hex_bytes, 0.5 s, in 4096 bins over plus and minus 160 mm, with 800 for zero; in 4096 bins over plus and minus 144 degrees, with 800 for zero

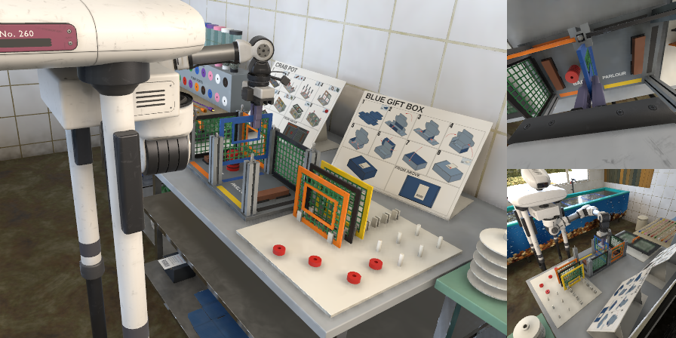R 32 416 1272, -1 100 0, 52 0 -86, 5. Base. Camera 1405, 3 41 91, 100 -6 0

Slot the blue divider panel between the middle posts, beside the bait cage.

7FC7F8A3A800800800FFD800800800
